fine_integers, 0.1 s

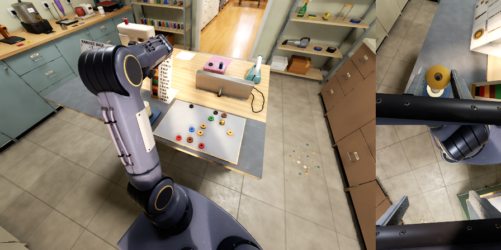R 179 -279 350, 0 0 -100, 0 100 0, 110. L 370 590 268, -28 65 -71, 92 40 0, 43. Camera 33 44 653, 51 36 -78, 57 -82 0
17885,-27885,34984,9,-31394,12,11000,36979,59025,26753,-13345,-20305,-5474,4310

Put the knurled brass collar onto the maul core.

17882,-27866,34989,9,-31402,9,11000,36927,59077,26087,-13337,-20301,-5477,3315
